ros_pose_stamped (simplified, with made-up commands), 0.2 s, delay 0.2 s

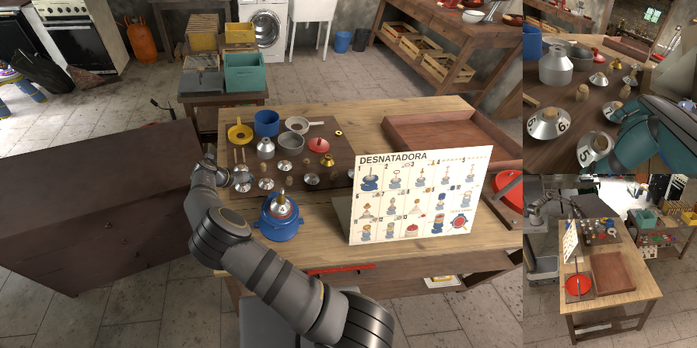R 586 165 56, 43 -1 -90, 3 -100 2, 50, tips 13 -3 104, 13 82 105, 5 36 62. Base. Head -6 49. Camera 18 152 741, 66 -7 -75, -10 -99 0
pose: {position: {x: 0.5865, y: 0.1649, z: 0.0562}, orientation: {x: 0.975, y: 0.016, z: 0.222, w: 0.007}}
gripper: {position: 0.0496}
thumb: {thumb_x: 0.0125, thumb_y: -0.0031, thumb_z: 0.1044}
index: {index_x: 0.0126, index_y: 0.0817, index_z: 0.1054}
middle: {middle_x: 0.0052, middle_y: 0.0365, middle_z: 0.0619}
base: {forward: 0.0000, left: 0.0000, turn_left: 0.000}
head: {pan: -0.101, tilt: 0.852}

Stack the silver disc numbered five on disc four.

pose: {position: {x: 0.5871, y: 0.1648, z: 0.0286}, orientation: {x: 0.975, y: 0.016, z: 0.222, w: 0.007}}
gripper: {position: 0.0491}
thumb: {thumb_x: 0.0125, thumb_y: -0.0030, thumb_z: 0.1045}
index: {index_x: 0.0127, index_y: 0.0817, index_z: 0.1055}
middle: {middle_x: 0.0052, middle_y: 0.0365, middle_z: 0.0615}
